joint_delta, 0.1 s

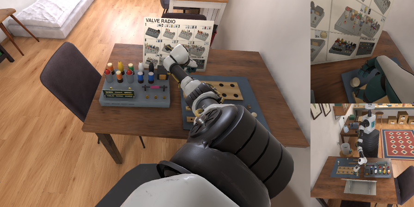R joints 23 44 49 4 -72 81, 367 -720 55, 0 0 -100, -17 -99 0, 33, tips 15 23 124, 23 71 125, 6 71 125, -10 40 66, -21 39 60. Torso joints 356. Base. Head -49 53. Camera 55 -62 698, 37 -45 -81, -75 -66 2

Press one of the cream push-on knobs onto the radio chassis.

R515488461485527499501t500500500i500500500m500500500l501500499 B500500500 E500500
